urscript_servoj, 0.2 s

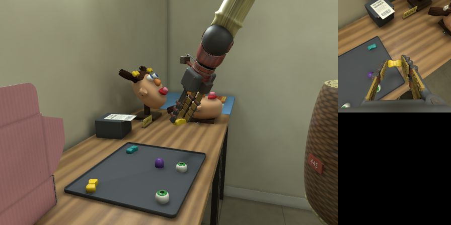R joints 20 -8 77 83 89 -13 114, 525 -243 135, 35 -36 -87, -72 -69 0, 44. Torso joints 384. Camera 533 557 360, 3 -97 -26, -100 -4 0
servoj([0.3491, -0.1360, 1.3512, 1.4500, 1.5501, -0.2209, 1.9954])
rq_move(170)
set_torso([0.384])

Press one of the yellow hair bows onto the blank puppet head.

servoj([0.5041, -0.0779, 1.2529, 1.4714, 1.4848, -0.1221, 1.8659])
rq_move(189)
